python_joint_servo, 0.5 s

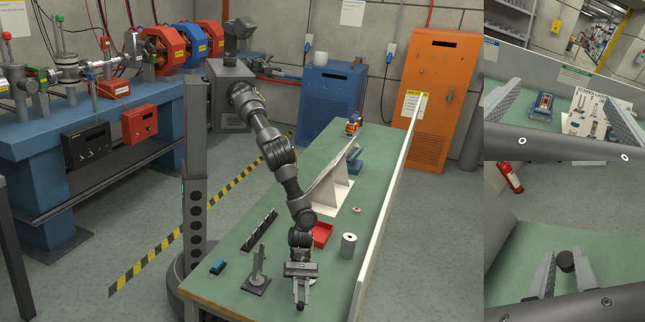R joints 30 82 -97 64 -31 -36 9, 140 -912 64, -19 -77 -60, -97 24 0, 23. L joints 0 55 42 120 -60 20 -96, 473 415 484, 72 -69 -7, -68 -72 14, 110. Torso joints 851. Base. Camera -287 -1776 1009, 21 88 -44, 98 -21 5
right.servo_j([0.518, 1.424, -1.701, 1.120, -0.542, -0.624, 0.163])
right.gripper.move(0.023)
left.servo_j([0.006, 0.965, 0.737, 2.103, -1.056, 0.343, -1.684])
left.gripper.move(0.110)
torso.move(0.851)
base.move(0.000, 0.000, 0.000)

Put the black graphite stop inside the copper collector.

right.servo_j([0.514, 1.656, -1.680, 1.749, -0.281, -1.009, -0.156])
right.gripper.move(0.014)
left.servo_j([0.005, 0.966, 0.738, 2.102, -1.056, 0.344, -1.684])
